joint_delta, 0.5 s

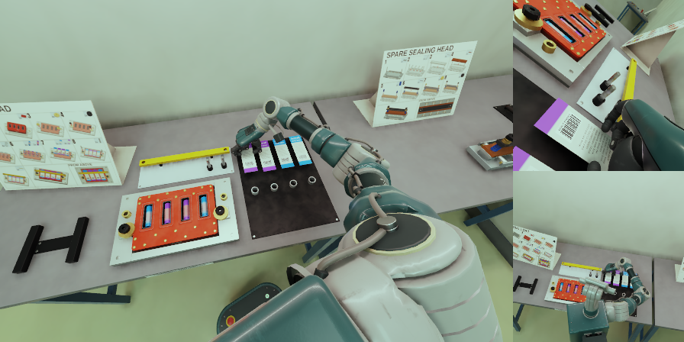R joints 38 43 -37 67 90 -71 -73, 568 -257 908, 1 3 -100, 30 95 3, 26, tips 16 19 107, 16 76 108, 6 44 67, -10 41 59, -22 40 54. Torso joints 832. Base. Head -30 56. Camera 116 -40 1541, 48 -28 -83, -50 -87 0

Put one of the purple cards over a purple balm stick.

R502519476637474514628485t500503499i500496499m500500500r500500500l500500500 B500500500 E501499
